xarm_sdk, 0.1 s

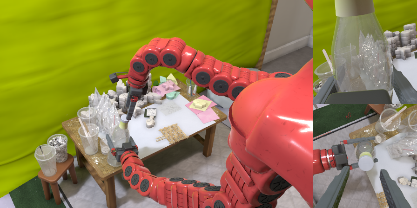R 679 135 318, 22 12 -97, 86 -49 14, 54. L 750 149 140, 97 -23 -9, -24 -96 -16, 72. Camera -159 628 1099, 64 -47 -61, -58 -82 2
right.set_servo_cartesian([679.3, 134.8, 317.9, 171.8, -12.2, 62.0])
right.set_gripper_position(574)
left.set_servo_cartesian([750.0, 149.0, 139.8, -118.7, -79.6, -75.0])
left.set_gripper_position(765)

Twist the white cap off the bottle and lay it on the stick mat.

right.set_servo_cartesian([678.9, 135.6, 317.7, 171.9, -12.3, 61.9])
left.set_servo_cartesian([748.2, 148.6, 141.3, -114.6, -79.2, -78.8])
left.set_gripper_position(657)
